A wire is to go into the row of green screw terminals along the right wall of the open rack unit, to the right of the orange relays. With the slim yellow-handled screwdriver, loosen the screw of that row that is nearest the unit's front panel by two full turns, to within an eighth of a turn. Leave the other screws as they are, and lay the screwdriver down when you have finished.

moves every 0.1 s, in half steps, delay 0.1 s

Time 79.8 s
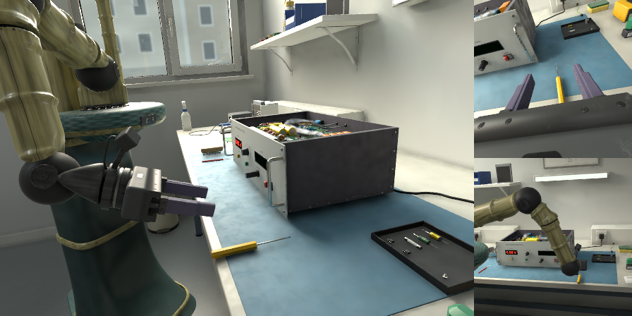C516 R482548358591534524526500403065e409458374

done
